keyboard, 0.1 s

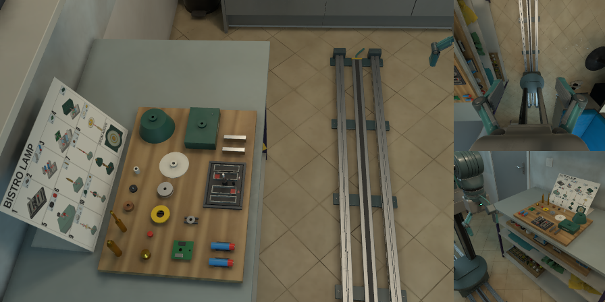R 467 834 735, 0 100 0, 99 0 -12, 93. Base. Camera 1218, -7 85 53, 100 8 0

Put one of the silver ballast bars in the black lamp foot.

> a25 f6 x13
